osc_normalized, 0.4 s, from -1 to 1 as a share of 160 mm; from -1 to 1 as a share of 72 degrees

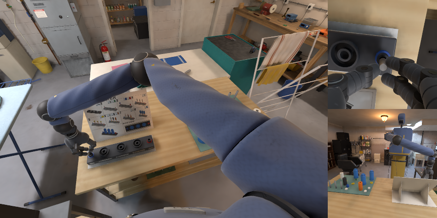R 571 378 99, 0 0 -100, -17 99 0, 3, tips 0 -14 177, 15 14 179, -15 9 177. Head -9 48. Camera 136 -12 878, 66 -11 -74, -16 -99 0

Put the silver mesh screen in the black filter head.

[0.000, 0.001, -0.086, 0.000, 0.000, 0.000, 1.00, 0.000, 0.000, 0.000, 0.000, 0.000, 0.000, 0.000, 0.000, 0.000, 0.000, 0.000]
